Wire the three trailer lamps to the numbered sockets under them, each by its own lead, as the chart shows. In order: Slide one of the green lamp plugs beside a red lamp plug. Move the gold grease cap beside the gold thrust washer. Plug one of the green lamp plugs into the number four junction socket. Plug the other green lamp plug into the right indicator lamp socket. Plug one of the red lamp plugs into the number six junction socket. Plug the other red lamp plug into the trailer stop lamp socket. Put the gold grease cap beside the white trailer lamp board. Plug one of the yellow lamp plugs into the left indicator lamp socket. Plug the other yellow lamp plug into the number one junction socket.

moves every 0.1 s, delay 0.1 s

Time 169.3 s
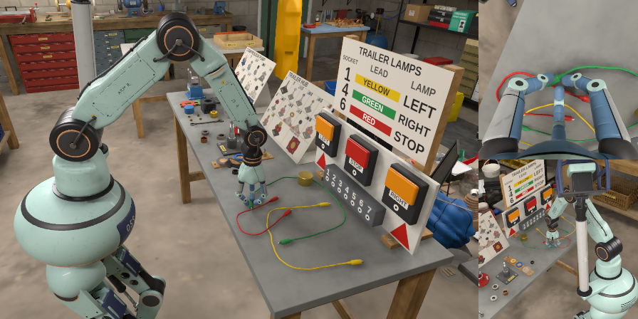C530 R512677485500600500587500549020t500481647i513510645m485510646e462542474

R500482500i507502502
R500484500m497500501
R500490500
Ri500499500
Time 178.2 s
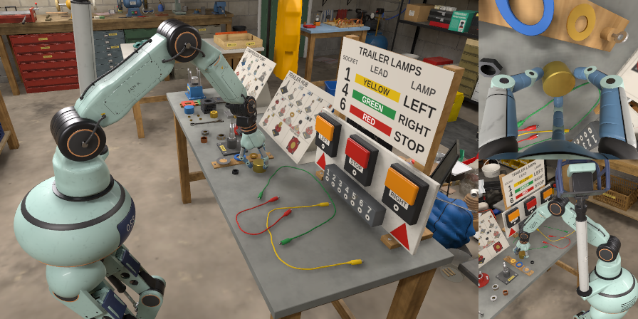C530 R521676544526596505596474506062t500462646i533520647m466520647e458550503

R500478500
R500476500
R500479499
R500487500
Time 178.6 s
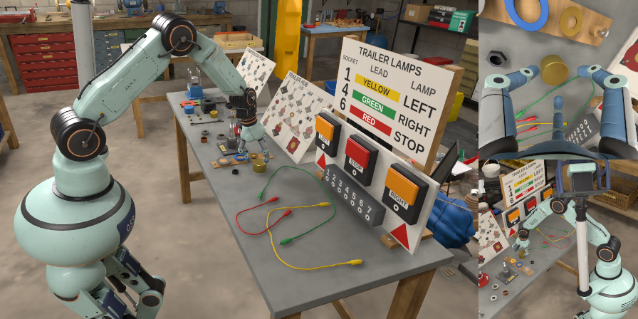C530 R521666543526596505596474506068t500458646i536521647m464521647e455545500

hold
hold
hold
R500497498506505501500t500506500i495497500m505497500
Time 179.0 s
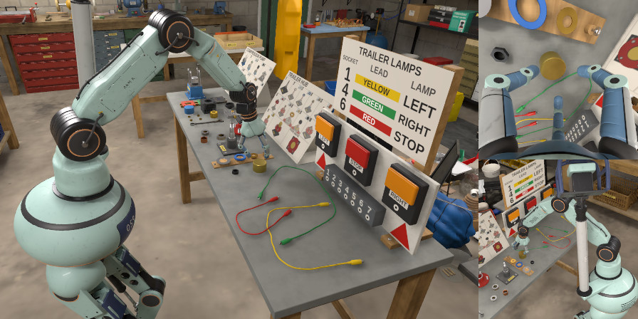C530 R521664544526596505596474507068t500458646i536521647m464521647e454544500

R500494497513512501500t500512500i490494500m511494500
R500491493519518499500i490494500m511494500
R501490489523521496500t500512500i490494500m511493500
R501491483521517489500t500512500i490494500m511493500
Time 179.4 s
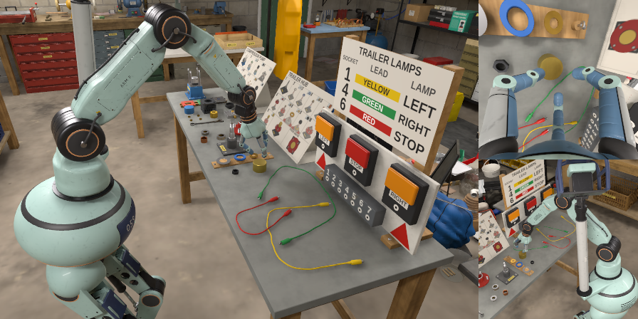C530 R522661541531592523594475476045t500470646i526516647m474515647e453539493

R501493478516512482500t500501500i498499499m502498499
R500496478513515482500t500504498i493496497m507496497
R500498480513521484500t500504500i496497500m503498500
R501500482511527486500t500504501i498498501
